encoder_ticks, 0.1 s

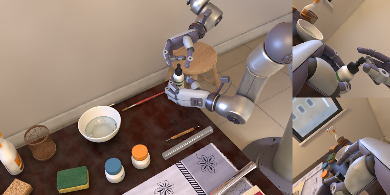R joints -13 51 91 117 33 -76, 581 140 193, -3 94 -33, 100 3 0, 22, tips 17 20 137, 25 80 138, 6 36 99, -11 31 89. L joints 10 47 132 -35 -73 67, 578 147 129, 39 -91 -15, -92 -40 0, 30, tips 17 -27 137, 24 -73 138, 5 -74 138, -14 -74 133. Camera 531 990 901, 14 -69 -71, -99 -12 -7
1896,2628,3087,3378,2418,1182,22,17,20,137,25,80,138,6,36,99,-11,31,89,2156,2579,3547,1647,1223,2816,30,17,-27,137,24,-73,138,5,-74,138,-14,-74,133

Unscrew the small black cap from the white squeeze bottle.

1909,2644,3108,3440,2471,1143,18,17,22,137,25,76,138,5,36,99,-11,31,88,2156,2579,3547,1647,1223,2816,15,19,-59,126,23,-54,132,5,-65,134,-14,-69,132
